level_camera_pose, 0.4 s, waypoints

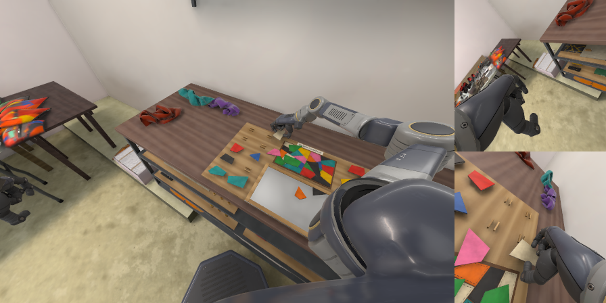R 270 538 576, 3 100 4, -74 0 67, 20, tips 17 21 106, 17 70 108, 6 43 71, -10 40 64, -22 39 58. L -530 405 157, 0 100 0, 52 0 -86, 31, tips 15 -15 108, 16 -79 109, 6 -43 74, -10 -40 66, -21 -39 59. Base. Camera 1416, 0 76 65, 100 0 0
R568635394503600504426500567020t500500500i500500500m500500500r500500500l500500500 L367601289500600500552500414031t500500500i500500500m500500500r500500500l500500500 B500500500

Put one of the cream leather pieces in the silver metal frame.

R566630389502600504415500553019i500499500 Lt500500501i500501500l501500500
